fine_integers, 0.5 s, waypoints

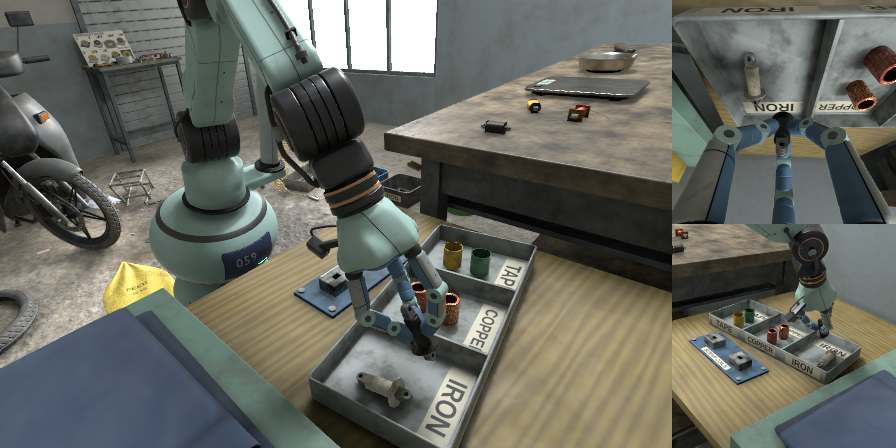R 619 -139 89, 43 7 -90, 31 92 22, 12, tips 0 -15 146, 11 6 146, -12 7 146. Base. Camera 805 -426 407, -64 61 -48, 72 69 -8
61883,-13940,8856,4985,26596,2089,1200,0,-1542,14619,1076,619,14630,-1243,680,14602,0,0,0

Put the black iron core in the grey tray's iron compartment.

61908,-13909,5130,4987,26595,2094,0,0,-1436,14518,975,521,14529,-1144,591,14489,-11,0,1
